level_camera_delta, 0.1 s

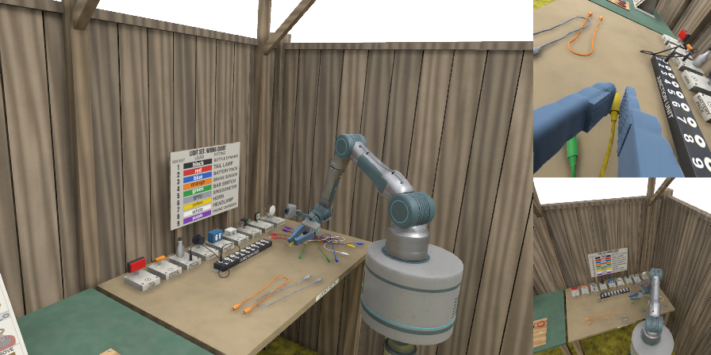R 146 696 1706, -63 37 -68, -76 -12 64, 10. Base. Camera 1619, 1 23 97, 100 -5 0

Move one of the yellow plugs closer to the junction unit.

R459526508500518500496 B500500500
